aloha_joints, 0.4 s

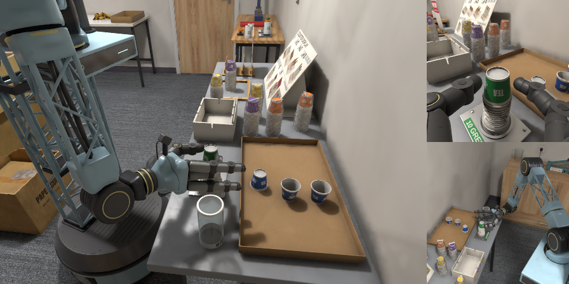R joints 41 64 4 102 69 82 -74, 648 -123 958, 35 92 -16, 93 -36 -3, 47, tips 0 -36 176, 30 119 162, 0 34 178, -30 116 164. Torso joints 619. Base. Camera 896 -613 1387, -34 74 -58, 91 41 -2
[0.713, 1.117, 0.070, 1.786, 1.206, 1.430, -1.293, 0.31, 0.000, -0.036, 0.176, 0.030, 0.119, 0.162, 0.000, 0.034, 0.178, -0.030, 0.116, 0.164, 0.619, 0.000, 0.000, 0.000]

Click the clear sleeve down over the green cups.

[0.718, 0.917, 0.093, 1.805, 1.037, 1.218, -1.123, 0.48, 0.000, -0.049, 0.176, 0.030, 0.125, 0.157, 0.000, 0.047, 0.178, -0.030, 0.123, 0.158, 0.619, 0.000, 0.000, 0.000]
